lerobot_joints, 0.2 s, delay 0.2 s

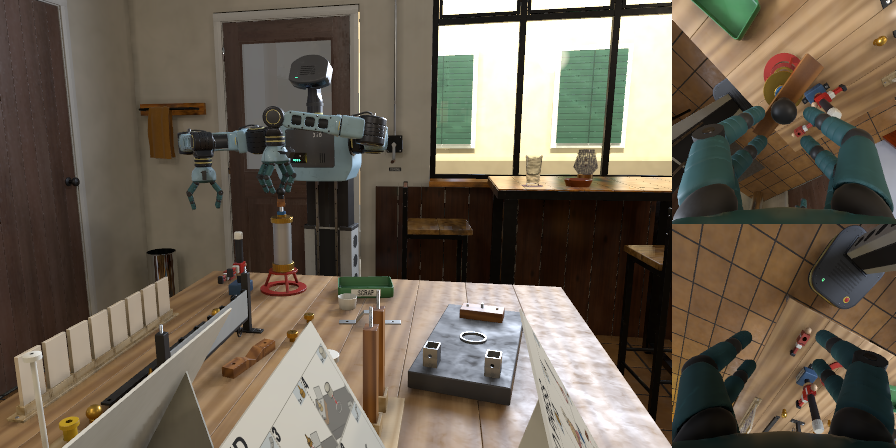R joints 81 80 -79 127 -91 92 102, 379 -299 251, 0 0 -100, -57 82 0, 66, tips 19 -41 131, 19 41 131, -19 41 131, -19 -41 131. L joints 96 19 -84 89 -84 99 40, 468 23 326, 0 1 -100, 86 -51 0, 39, tips 18 28 131, 19 -28 131, -19 -27 131, -19 27 131. Torso joints 780. Base. Camera 1956 734 514, -93 -32 -18, -33 95 -1
{"right_j1.pos": 80.6, "right_j2.pos": 79.6, "right_j3.pos": -79.0, "right_j4.pos": 127.2, "right_j5.pos": -90.6, "right_j6.pos": 92.2, "right_j7.pos": 102.4, "right_grip.pos": 59, "right_thumb_x.pos": 18.6, "right_thumb_y.pos": -41.0, "right_thumb_z.pos": 130.9, "right_index_x.pos": 18.6, "right_index_y.pos": 40.9, "right_index_z.pos": 131.2, "right_middle_x.pos": -18.6, "right_middle_y.pos": 41.1, "right_middle_z.pos": 131.4, "right_ring_x.pos": -18.6, "right_ring_y.pos": -40.9, "right_ring_z.pos": 131.4, "left_j1.pos": 96.4, "left_j2.pos": 19.1, "left_j3.pos": -83.8, "left_j4.pos": 89.0, "left_j5.pos": -84.3, "left_j6.pos": 98.5, "left_j7.pos": 40.1, "left_grip.pos": 35, "left_thumb_x.pos": 18.5, "left_thumb_y.pos": 27.6, "left_thumb_z.pos": 130.9, "left_index_x.pos": 18.6, "left_index_y.pos": -27.7, "left_index_z.pos": 131.2, "left_middle_x.pos": -18.6, "left_middle_y.pos": -27.2, "left_middle_z.pos": 130.9, "left_ring_x.pos": -18.6, "left_ring_y.pos": 27.2, "left_ring_z.pos": 130.9, "t1.pos": 779.9, "forward.pos": 0.0, "left.pos": 0.0, "turn_left.pos": 0.0}

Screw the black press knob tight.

{"right_j1.pos": 80.4, "right_j2.pos": 79.6, "right_j3.pos": -79.1, "right_j4.pos": 127.2, "right_j5.pos": -90.8, "right_j6.pos": 91.9, "right_j7.pos": 102.4, "right_grip.pos": 59, "right_thumb_x.pos": 18.6, "right_thumb_y.pos": -40.9, "right_thumb_z.pos": 130.9, "right_index_x.pos": 18.6, "right_index_y.pos": 40.7, "right_index_z.pos": 131.1, "right_middle_x.pos": -18.6, "right_middle_y.pos": 41.1, "right_middle_z.pos": 131.5, "right_ring_x.pos": -18.6, "right_ring_y.pos": -40.8, "right_ring_z.pos": 131.5, "left_j1.pos": 98.0, "left_j2.pos": 17.6, "left_j3.pos": -86.6, "left_j4.pos": 83.5, "left_j5.pos": -83.1, "left_j6.pos": 96.6, "left_j7.pos": 99.7, "left_grip.pos": 35, "left_thumb_x.pos": 18.2, "left_thumb_y.pos": 27.8, "left_thumb_z.pos": 130.8, "left_index_x.pos": 18.6, "left_index_y.pos": -27.9, "left_index_z.pos": 131.1, "left_middle_x.pos": -18.6, "left_middle_y.pos": -26.9, "left_middle_z.pos": 130.7, "left_ring_x.pos": -18.6, "left_ring_y.pos": 27.1, "left_ring_z.pos": 130.7, "t1.pos": 781.9, "forward.pos": 0.2, "left.pos": 0.0, "turn_left.pos": 0.0}
